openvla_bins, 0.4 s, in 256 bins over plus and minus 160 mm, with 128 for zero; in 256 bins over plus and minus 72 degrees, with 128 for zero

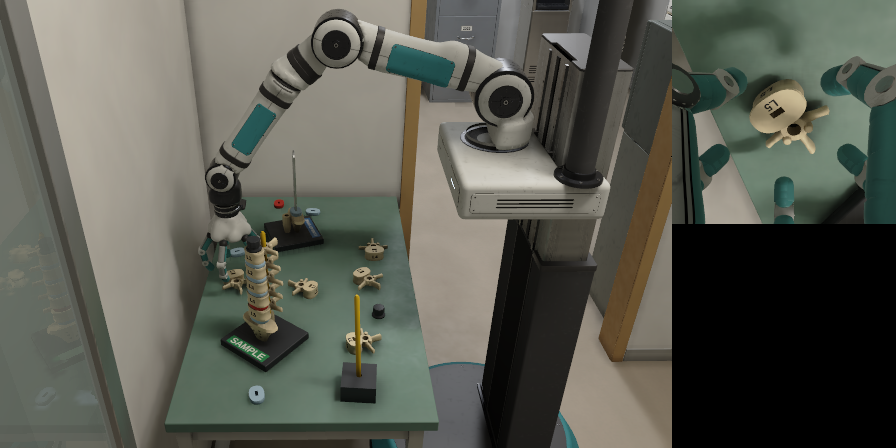R -257 100 1552, 1 86 52, 42 46 -78, 92, tips 0 -55 147, 52 -17 147, 32 44 147, -32 44 147, -52 -17 146. Base. Camera 1679, 0 -86 -51

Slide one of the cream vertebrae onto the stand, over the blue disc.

128 148 140 128 129 129 150 128 128 128 128 128 128 128 128 128 128 128 128 128 128 128 128 128 128
